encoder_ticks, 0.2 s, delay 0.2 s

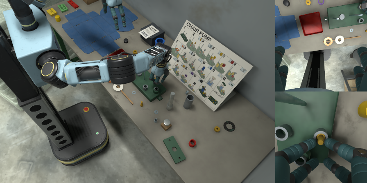R joints -64 140 40 84 117 -62 12, 535 -290 72, 0 0 -100, 96 28 -1, 12, tips 19 -15 130, 19 13 130, -19 12 129, -19 -11 129. L joints 134 -1 -100 67 -45 98 -23, 407 -64 374, 0 0 -100, 0 -100 0, 112, tips 19 66 131, 19 -66 131, -19 -66 131, -19 66 131. Torso joints 677. Base. Camera 103 -843 999, 27 49 -83, 88 -48 0
1325,3646,2500,3000,3374,1339,2187,12,19,-15,130,19,13,130,-19,12,129,-19,-11,129,3577,2038,905,2812,1535,3166,1788,112,19,66,131,19,-66,131,-19,-66,131,-19,66,131,677,0,0,2048

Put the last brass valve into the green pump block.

1460,3508,2435,3168,3311,1313,2215,18,19,-17,131,19,17,131,-19,18,131,-19,-18,131,3578,2037,905,2812,1535,3166,1789,112,19,66,131,19,-66,131,-19,-66,131,-19,66,131,677,0,0,2048
